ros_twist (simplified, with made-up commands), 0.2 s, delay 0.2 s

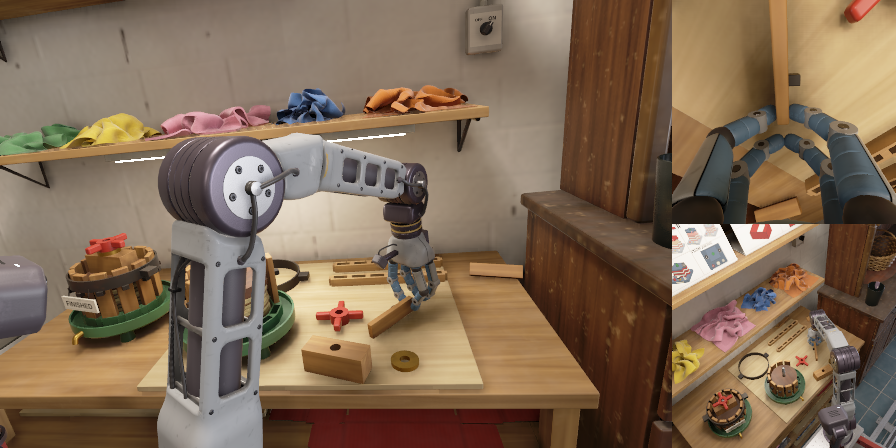R 686 -279 45, 8 -7 -99, 71 70 1, 8, tips 18 -13 147, 18 11 147, -18 6 146, -18 -7 146. Base. Camera -54 -240 458, 94 14 -31, 11 -99 -11

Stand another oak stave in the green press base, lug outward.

twist: {linear: {x: -0.065, y: 0.068, z: 0.125}, angular: {x: -0.03, y: -0.04, z: 0.00}}
gripper: {position: 0.000}
thumb: {thumb_x: 0.000, thumb_y: 0.000, thumb_z: 0.000}
index: {index_x: 0.000, index_y: 0.000, index_z: 0.000}
middle: {middle_x: 0.000, middle_y: 0.000, middle_z: 0.000}
ring: {ring_x: 0.000, ring_y: 0.000, ring_z: 0.000}
cmd_vel: {linear: {x: 0.000, y: 0.000}, angular: {z: 0.00}}
